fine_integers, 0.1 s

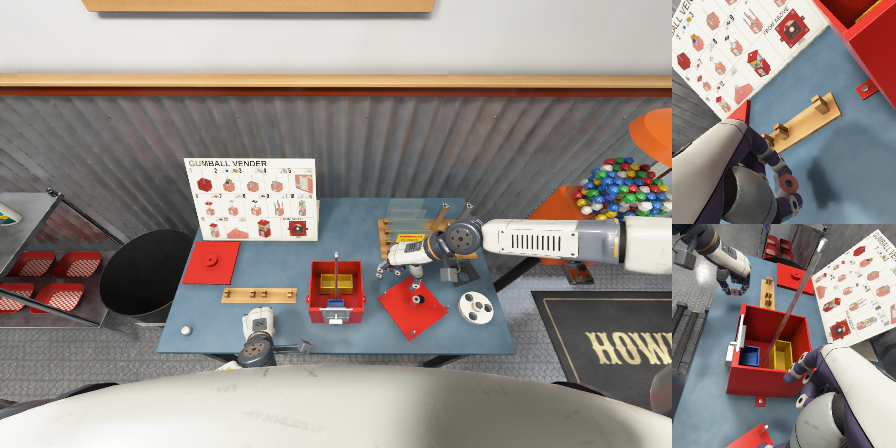R 388 -157 205, -26 4 -97, 38 92 -6, 45, tips 15 6 124, 15 90 125, 6 44 75, -10 40 66, -21 39 59. L 311 198 56, 7 17 -98, -98 -19 -10, 6, tips 15 -32 124, 15 -62 125, 7 -44 65, -10 -41 58, -22 -41 53. Base. Head 0 56. Camera 121 0 865, 56 0 -83, 0 -100 0
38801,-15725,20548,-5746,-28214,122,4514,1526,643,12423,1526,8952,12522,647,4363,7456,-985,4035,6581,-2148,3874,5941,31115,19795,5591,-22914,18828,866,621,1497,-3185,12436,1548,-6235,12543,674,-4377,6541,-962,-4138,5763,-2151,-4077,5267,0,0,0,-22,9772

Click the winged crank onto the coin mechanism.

40382,-14511,22525,-4490,-26989,153,4399,1572,697,12425,1534,8740,12508,661,4341,7469,-988,4040,6597,-2100,3879,5916,31150,18841,6839,-20915,19252,963,0,1591,-4341,12115,1706,-5118,12210,674,-4477,6341,-1062,-4238,5563,-2151,-4177,5067,1,-1,1,-35,9771
